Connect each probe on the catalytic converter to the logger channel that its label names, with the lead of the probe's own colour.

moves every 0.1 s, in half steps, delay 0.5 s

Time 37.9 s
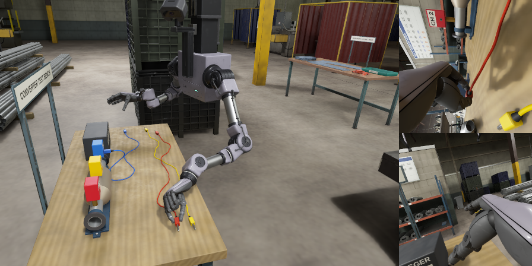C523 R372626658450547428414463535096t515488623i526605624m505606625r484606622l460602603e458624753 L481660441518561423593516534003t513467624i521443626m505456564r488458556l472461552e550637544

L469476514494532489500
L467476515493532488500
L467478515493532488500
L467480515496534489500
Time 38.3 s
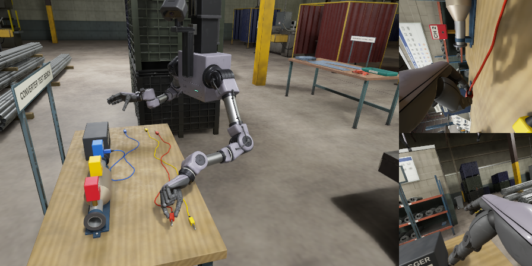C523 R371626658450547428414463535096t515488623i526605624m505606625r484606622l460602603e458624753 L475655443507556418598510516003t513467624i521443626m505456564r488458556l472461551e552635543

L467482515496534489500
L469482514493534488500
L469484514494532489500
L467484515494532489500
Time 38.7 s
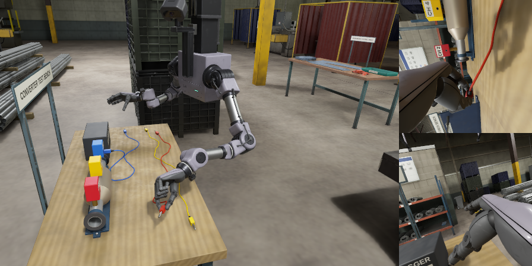C523 R372626658450547428414463535096t515488623i526605624m505606625r484606622l460602603e458624753 L469650446494552415600503495003t513467624i521443626m505456564r488458556l472461551e553633540

L466486513494532489500
L466488513493534488500
L466490513493534488500
L466490513494534489500t506482494m500499499r500499500l500499499
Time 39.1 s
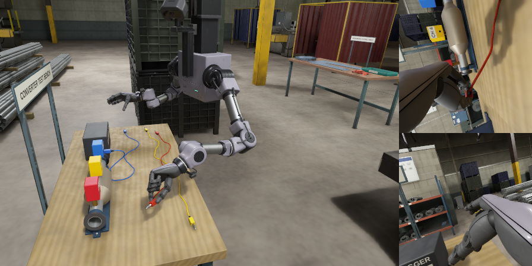C523 R371626658450547428414463535096t515488623i526605624m505606625r484606622l460602603e458624753 L460646449475549417594492467003t513467624i521443626m505456564r488458556l472461551e552628535

L468490512494532489500
L466490513493532488500
L466494511495532487500
L466494511495532487500
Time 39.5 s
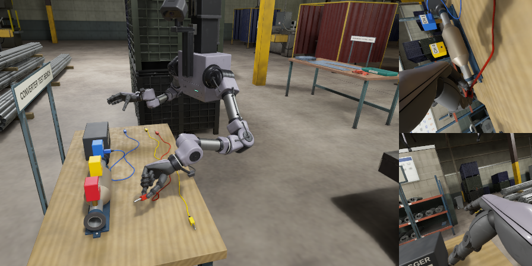C523 R371626658450547428414463536096t515488623i526605624m505606625r484606622l460602603e458624753 L453643452461548421584484449003t513467624i521443626m505456564r488458556l472461551e548627532

L466492513494532489500
L466494511494532489500
L462498506495526491500
L457498499497516493500
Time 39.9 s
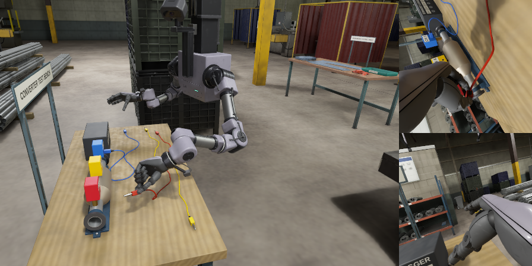C523 R372626658450547428414463536096t515488623i526605624m505606625r484606622l460602603e458624753 L444641456446548431565473429003t514467624i521443626m505455563r488457556l472460550e536625529

L460500496499508496500
L466502494
L481504494
L495502498
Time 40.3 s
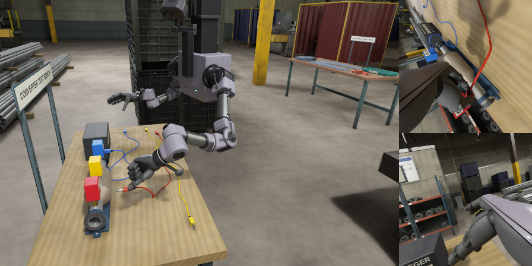C523 R372626658450547428414463536096t515488623i526605624m505606625r484606622l460602603e458624753 L436640459434550443545465418003t514467624i521443626m505455563r488457556l472460550e523623527

hold
hold
hold
L497498499500502496500
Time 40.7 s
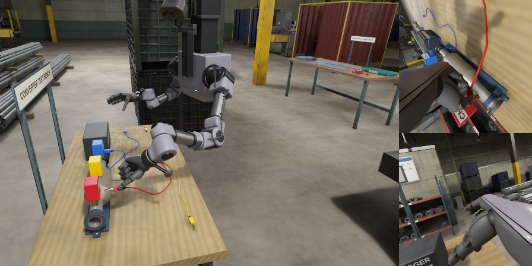C523 R371626658450547428414463536096t515488623i526605624m505606625r484606622l460602603e458624753 L428640458432551447539463416003t514467624i521443626m505455563r488457556l472460550e512621527

L495498498501504491500
L492498497502504493500
L490498495
L490500497501500497500
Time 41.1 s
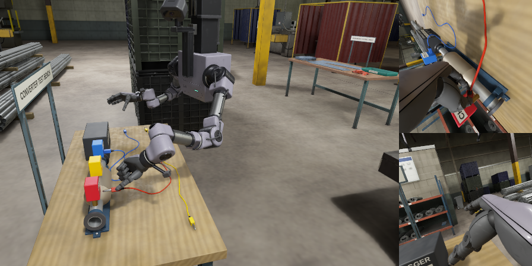C523 R372626658450547428414463536096t515488623i526605624m505606625r484606622l460602603e458624753 L428640458432551446539463416003t515467624i521443626m505455563r488457556l472460550e513621527

L490500497
L489500498
L489500498
L490500497
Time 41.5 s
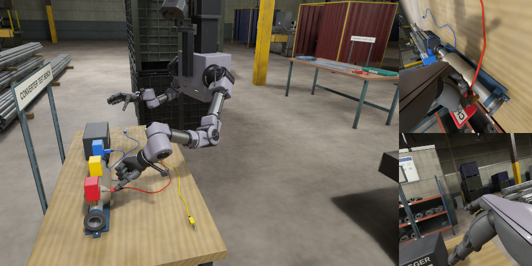C523 R371626658450547428414463536096t515488623i526605624m505606625r484606622l460602603e458624753 L427640457433554448536462415003t515467624i521443626m505455563r488457556l472460550e508618526

L490500497
L489500498
L489500498
L490500497
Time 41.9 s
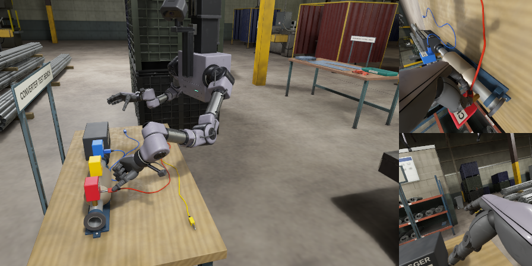C523 R371626658450547428414463536096t515488623i526605624m505606625r484606622l460602603e458624753 L425640457434555449535462414003t515467624i521443626m505455563r488457556l472460550e505617527

hold
hold
L487498499
L476498498t505473489i498528485l500500501
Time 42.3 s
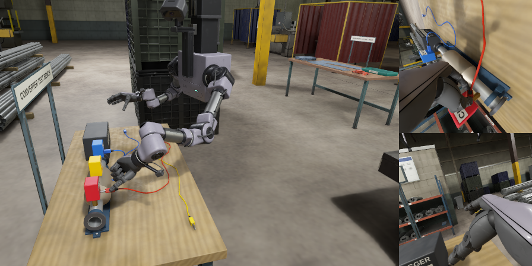C523 R372626658450547428414463535096t515488623i526605624m505606625r484606622l460602603e458624753 L423640456434555449535462414003t515467624i521443626m505455563r488457556l472460550e502616527

L478496500t506467485i498533481
Lt505466484i497534480
hold
hold
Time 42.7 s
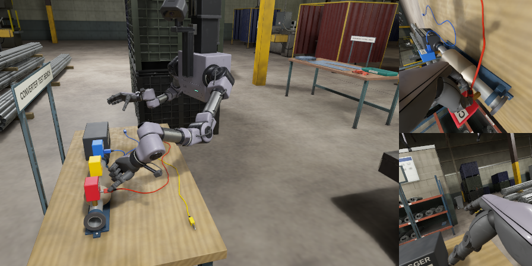C523 R372626658450547428414463535096t515488623i526605624m505606625r484606622l460602603e458624753 L422640456434555448535462414004t515467624i521442626m505455563r488457556l472460550e500615527

L485496501
L478496500
hold
hold
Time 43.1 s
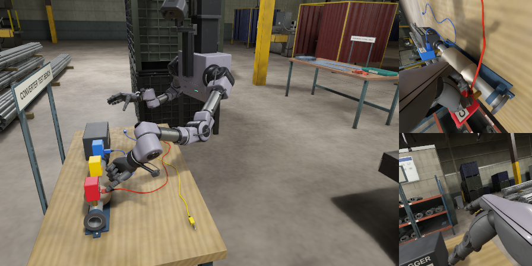C523 R372626658450547428414463535096t515488623i526605624m505606625r484606622l460602603e458624753 L420640455434555448536462415003t515467624i521444625m505455563r488457556l472460551e499614527

hold
L485496501
L483496500
hold
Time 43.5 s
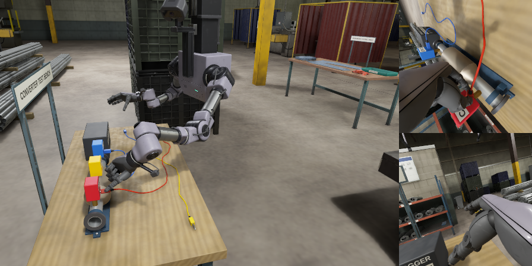C523 R372626658450547428414463535096t515488623i526605624m505606625r484606622l460602603e458624753 L419640455435555448536462415003t515467624i521443625m505455563r488457556l472460551e497612527

hold
L492494501
L500494500
L500494500
hold
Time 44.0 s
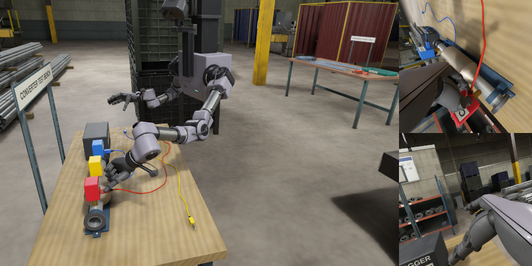C523 R372626659450548428414463535096t515488623i526605624m505606625r484606622l460602603e458624753 L419640455435555448536462415003t515467624i521443625m505455563r488457556l472460551e497612527

hold
L500496500
L504498499
hold
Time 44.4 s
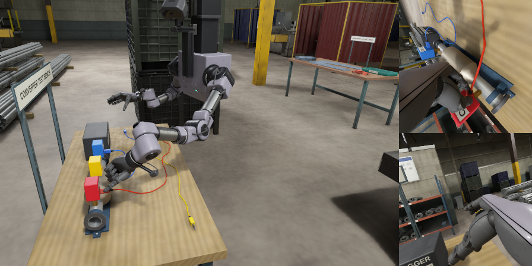C523 R372626659450547428414463536096t515488623i526605624m505606625r484606622l460602603e458624753 L419640455434555448536462415003t515466624i521443626m505455563r488457556l472460551e498613526

hold
L502498499t506474490i498527486
L500498500t502491498i499510497
Lt500501500i500499500
hold
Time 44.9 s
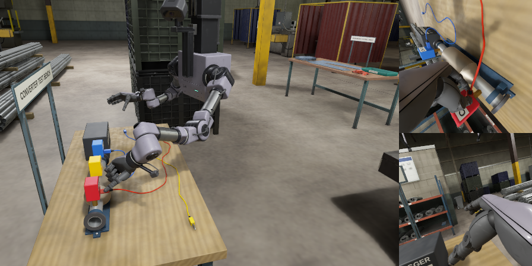C523 R371626659450547428414463536096t515488623i526605624m505606625r484606622l460602603e458624753 L419640455434555449535462414002t514466624i521443626m505455563r488457556l472460551e498613526

Lt500501499i500500499
Li500500499
Lt500503500i500498500
L502500499t501506500i501494499m500501503r500501503l500501502
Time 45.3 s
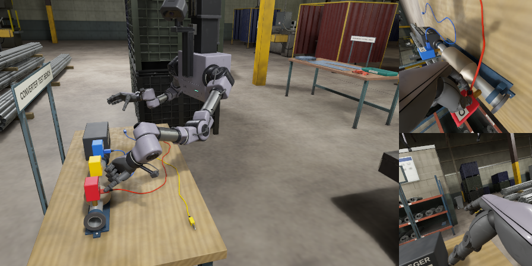C523 R372626659450547428414463535096t515488623i526605624m505606625r484606622l460602603e458624753 L419640455434555448536462414003t514466624i521442626m505455563r488457556l472460551e498613526

Lt501509500i501490499m500502507r500503506l500501504
Lt501506501i501493500m500502507r500503506l500501504
Lm500501507r500502506l500501505
L501498502m500500505r500500505
L508482503l500501503
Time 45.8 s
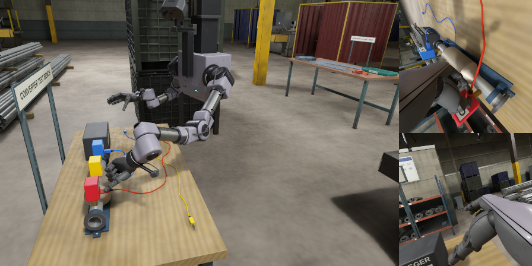C523 R371626658450547428414463535096t515488623i526605624m505606625r484606622l460602603e458624753 L419640455434555448535462414008t514469624i522439626m505455563r488457556l472460551e498613526

L519464506r500500502l500501502
L534458506501492504500m500500501
L550462507503480507500
L554480507506472511500
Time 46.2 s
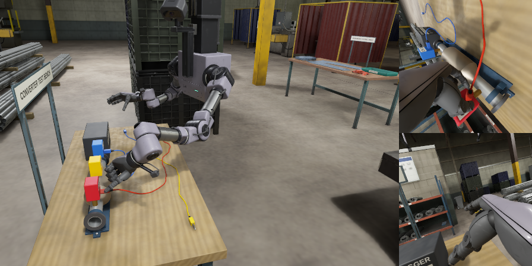C523 R371626658450547428414463535096t515488623i526605624m505606625r484606622l460602603e458624753 L419640455434555448535462414018t515476625i522430626m505457571r489460563l473461557e498613526

L551498504507470512500
L548508503507468512500
L550512502507466512500
L552512502505466513500
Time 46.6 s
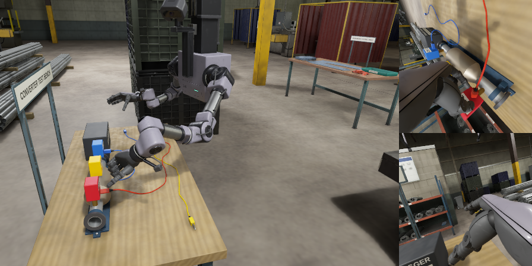C523 R371626658450547428414463535096t515488623i526605624m505606625r484606622l460602603e458624753 L423633456435554447538463415018t515476625i522431626m505457574r489460566l473462559e504615526

L552512502505466513500
L550514502505466513500
L550516502507466512500
L548518503506466511500
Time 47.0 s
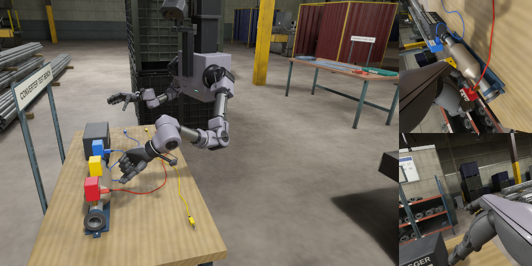C523 R371626658450547428414463535096t515488623i526605624m505606625r484606622l460602603e458624753 L435631456444552436559470425018t515476625i522431626m505457574r489460566l473462559e522623527

L548518501504466511500
L549520501505466513500
L549520501507468512500
L549522501506466511500
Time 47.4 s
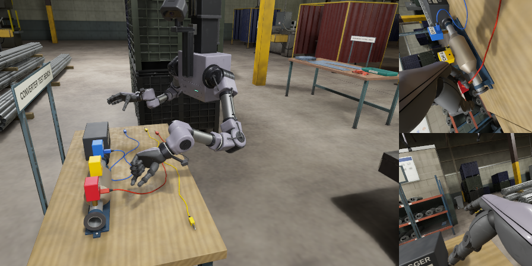C523 R372626658450547428414463535096t515488623i526605624m505606625r484606622l460602603e458624753 L448635456459550424581481444018t515476625i522431626m505457574r489460566l473462559e545626531

L549524501506466511500
L548524501505466513500
L549524501505466513500
L549526501507466512500
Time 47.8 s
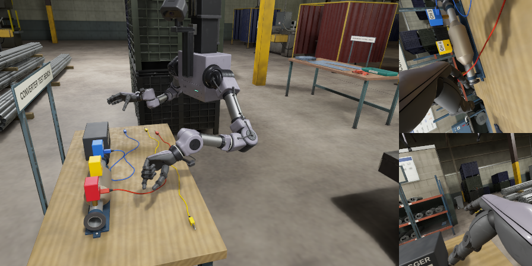C523 R371626658450547428414463535096t515488623i526605624m505606625r484606622l460602603e458624753 L459639456475551418593491466018t515476625i522431626m505457574r489460566l473462559e558625535

L549528499507466512500
L549528499504464511500
L551530500504464511500
L551530500507466512500
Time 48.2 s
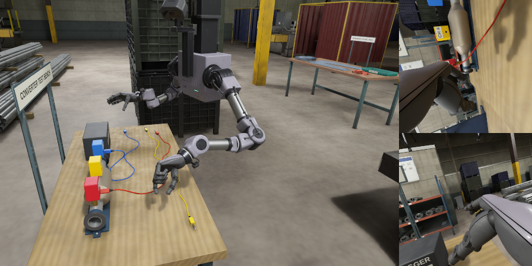C523 R372626658450547428414463535096t515488623i526605624m505606625r484606622l460602603e458624753 L471644457491553416599500490018t515476625i522431626m505457574r489460566l473462559e565625539

L548526497507466512500
L539522496504472509500
L528518500502480506500
L515510501501488504500
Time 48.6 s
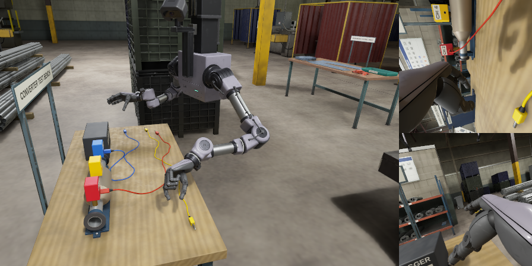C523 R371626658450547428414463535096t515488623i526605624m505606625r484606622l460602603e458624753 L482650457508557418598509516018t515476625i522431626m505457574r489460566l473462559e570626544

L506502500
hold
hold
L502530493502502499500
